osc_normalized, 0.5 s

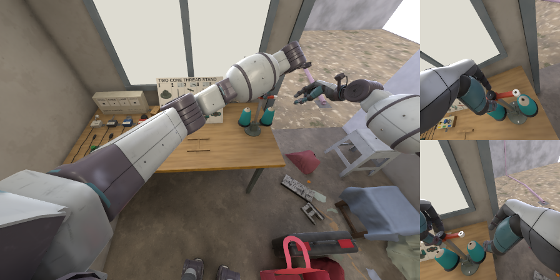R 851 -299 281, 12 66 -74, 98 -17 0, 20, tips 21 30 153, 23 86 154, 8 54 93. L 853 -121 288, -1 0 -100, -88 -47 0, 19, tips 21 -30 153, 22 -86 155, 9 -54 92. Base. Camera 116 15 753, 61 13 -78, 20 -98 0

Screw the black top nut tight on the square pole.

[0.000, 0.000, 0.000, 0.000, 0.000, 0.000, 0.66, 0.000, 0.000, 0.000, 0.000, 0.000, 0.000, 0.000, 0.000, 0.000, 0.000, 0.000, 0.000, 0.000, 0.000, 0.000, 0.87, -0.001, -0.034, 0.000, 0.009, 0.061, 0.002, 0.000, 0.000, 0.000, 0.000, 0.000, 0.000]
